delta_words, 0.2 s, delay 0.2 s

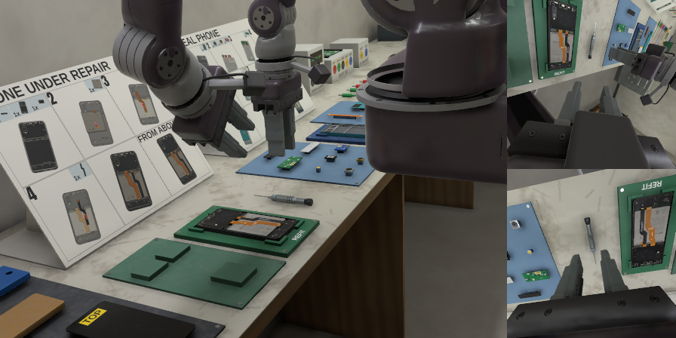R 20 324 1008, -1 100 0, -48 0 -88, 30. L -43 248 827, 37 67 64, 33 -74 58, 32. Base. Camera 428, -3 34 94, 100 9 0

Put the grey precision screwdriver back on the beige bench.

done
